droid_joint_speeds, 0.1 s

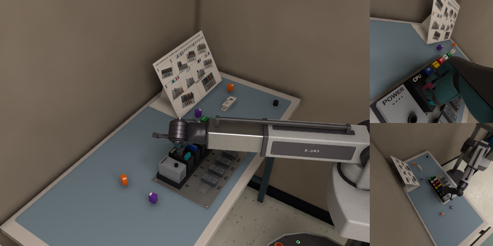R joints -7 88 159 -37 -91 96, 705 -34 116, 2 0 -100, 3 -100 0, 9, tips 15 35 122, 23 59 122, 6 59 123, -8 28 64, -17 31 56. Torso joints 698. Base. Camera 448 968 1142, 18 -74 -65, -97 -24 1

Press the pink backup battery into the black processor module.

[0.01, -0.06, 0.004, 0.00, 0.05, 0.03, 1.00, 0.000, 0.000, 0.000, 0.000, 0.000, 0.000, 0.000, 0.000, 0.000, 0.000, 0.000, 0.000, 0.000, 0.000, 0.000, 0.000, 0.000, 0.000, 0.00]
